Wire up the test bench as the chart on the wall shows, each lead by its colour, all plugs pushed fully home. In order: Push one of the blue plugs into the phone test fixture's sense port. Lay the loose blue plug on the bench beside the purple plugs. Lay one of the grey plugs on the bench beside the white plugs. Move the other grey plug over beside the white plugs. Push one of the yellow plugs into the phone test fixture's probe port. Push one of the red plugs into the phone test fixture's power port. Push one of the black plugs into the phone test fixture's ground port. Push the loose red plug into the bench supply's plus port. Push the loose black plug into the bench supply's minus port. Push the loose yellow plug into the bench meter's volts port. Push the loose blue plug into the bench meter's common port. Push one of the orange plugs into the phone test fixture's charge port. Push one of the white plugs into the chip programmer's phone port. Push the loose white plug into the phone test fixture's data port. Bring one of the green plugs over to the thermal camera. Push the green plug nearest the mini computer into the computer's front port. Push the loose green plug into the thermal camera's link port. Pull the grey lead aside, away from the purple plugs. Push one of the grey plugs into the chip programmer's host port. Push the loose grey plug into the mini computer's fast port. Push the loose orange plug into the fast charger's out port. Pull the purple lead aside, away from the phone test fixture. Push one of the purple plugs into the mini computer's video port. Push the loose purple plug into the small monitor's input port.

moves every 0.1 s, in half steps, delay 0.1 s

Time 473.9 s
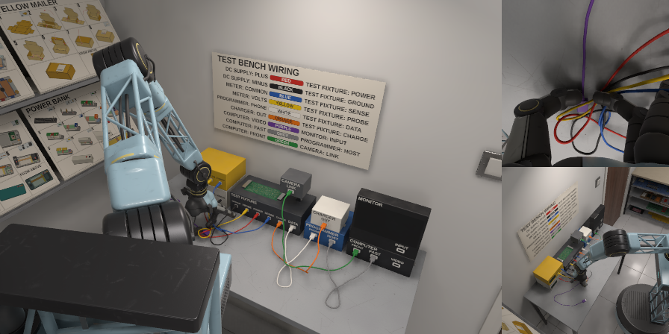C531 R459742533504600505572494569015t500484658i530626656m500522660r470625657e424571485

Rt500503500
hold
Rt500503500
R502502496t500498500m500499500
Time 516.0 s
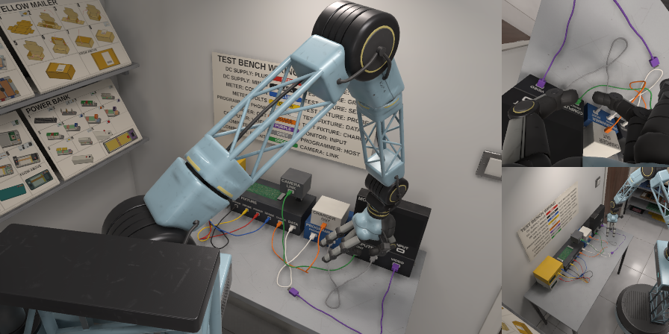C531 R584708467497600509401498487023t500476658i530625656m500522660r470625657e546536421

R367502472490442502500e476472497
R369502470490442500500e466472513
R375508471490444500500e455478535
R385520475490450500500e457492551
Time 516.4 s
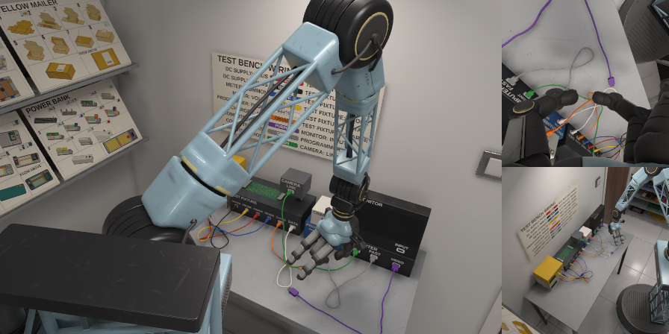C531 R554708460496600500417496444023t500476658i530625656m500522660r470625657e539530424

R412538484494462500500e475512555
R452552491496478500500e495532554
R482560496
R496560498
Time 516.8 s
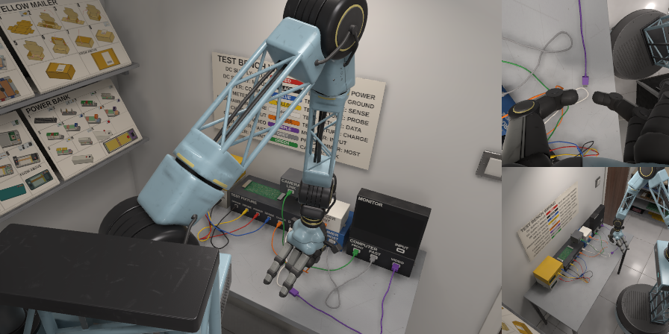C531 R542716457496600496429495430023t500476658i530625656m500522660r470625657e536535435

R500552500
R500542500
R500528500
R500514500
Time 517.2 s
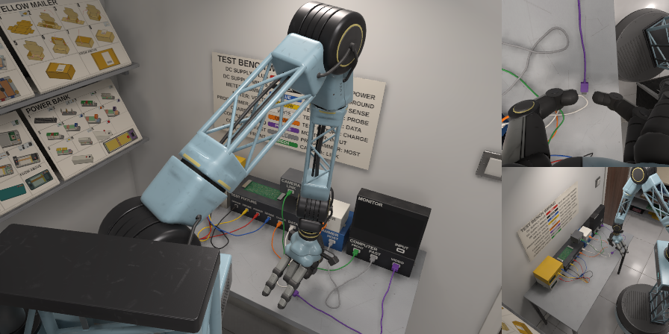C531 R542726457496600496429494430023t500476658i530625656m500522660r470625657e538543441

hold
hold
hold
hold
hold
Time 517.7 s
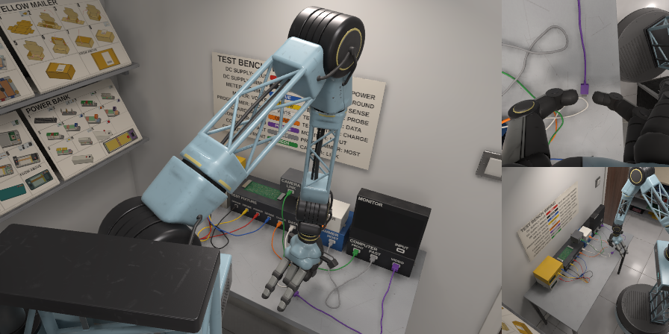C531 R542727457496600496429494430023t500476658i530625656m500522660r470625657e538544441

hold
R498524498
R498548496
R496566494
R498564496
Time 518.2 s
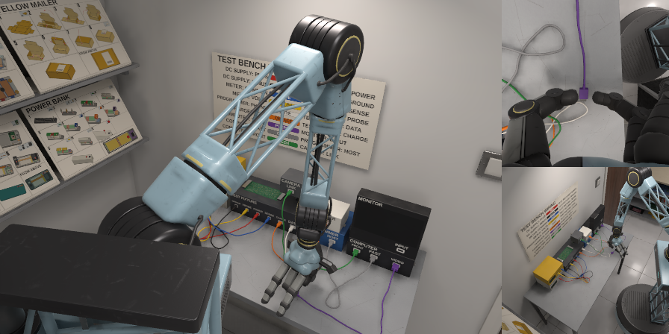C531 R542735456496600496429494430023t500476658i530625656m500522660r470625657e540551446

R498550496
R500530500
R500516500
R500510498
